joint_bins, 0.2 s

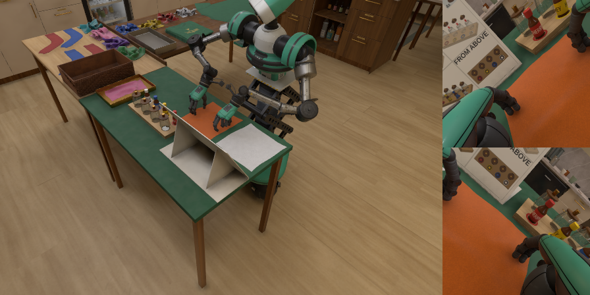R joints 65 47 -77 120 29 -74 68, 484 -89 836, 5 0 -100, 99 12 5, 67, tips 15 4 124, 24 85 125, 6 86 125, -10 40 66, -22 39 59. L joints 38 41 -49 122 20 -81 52, 478 106 836, 5 -1 -100, -99 10 -5, 67, tips 15 -4 124, 23 -86 126, 6 -86 125, -10 -40 66, -21 -39 60. Torso joints 232. Base. Camera 1266 962 1792, -49 -53 -69, -75 66 2

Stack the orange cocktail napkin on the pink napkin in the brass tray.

129 126 129 124 129 129 126 142 128 129 129 128 128 128 128 128 128 128 128 128 128 128 128 130 126 128 125 129 128 126 137 128 128 128 128 128 128 128 128 128 128 128 128 128 128 128 128 128 128 128
